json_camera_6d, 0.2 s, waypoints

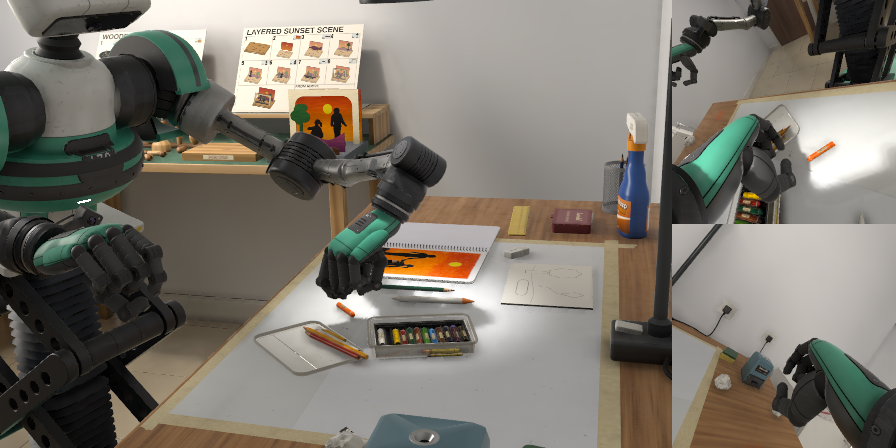R -192 85 871, 65 73 -19, 54 -63 -56, 5, tips 18 32 106, 18 62 108, 7 43 74, -10 40 66, -22 39 60. L 26 111 1219, 5 96 29, 91 -16 38, 6, tips 18 -32 107, 18 -62 108, 6 -43 74, -10 -40 66, -21 -40 59. Base. Camera 484, -5 -96 -28
{"right": {"position": [-0.192, 0.085, 0.871], "rotation": [0.528, -0.265, 0.807, 0.543, -0.625, -0.561], "gripper": 0.005, "thumb": [0.018, 0.032, 0.106], "index": [0.018, 0.062, 0.108], "middle": [0.007, 0.043, 0.074], "ring": [-0.010, 0.040, 0.066], "little": [-0.022, 0.039, 0.060]}, "left": {"position": [0.026, 0.111, 1.219], "rotation": [-0.406, -0.246, 0.880, 0.913, -0.159, 0.377], "gripper": 0.006, "thumb": [0.018, -0.032, 0.107], "index": [0.018, -0.062, 0.108], "middle": [0.006, -0.043, 0.074], "ring": [-0.010, -0.040, 0.066], "little": [-0.021, -0.040, 0.059]}, "base": [0.000, 0.000, 0.000]}

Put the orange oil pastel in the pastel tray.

{"right": {"position": [-0.192, 0.085, 0.871], "rotation": [0.528, -0.265, 0.807, 0.543, -0.625, -0.561], "gripper": 0.006, "thumb": [0.017, 0.032, 0.107], "index": [0.018, 0.062, 0.108], "middle": [0.007, 0.043, 0.073], "ring": [-0.010, 0.039, 0.064], "little": [-0.021, 0.039, 0.060]}, "left": {"position": [0.025, 0.114, 1.231], "rotation": [-0.407, -0.246, 0.880, 0.912, -0.160, 0.378], "gripper": 0.008, "thumb": [0.018, -0.030, 0.107], "index": [0.018, -0.063, 0.108], "middle": [0.006, -0.044, 0.073], "ring": [-0.010, -0.040, 0.065], "little": [-0.022, -0.040, 0.059]}, "base": [0.000, 0.000, -0.001]}
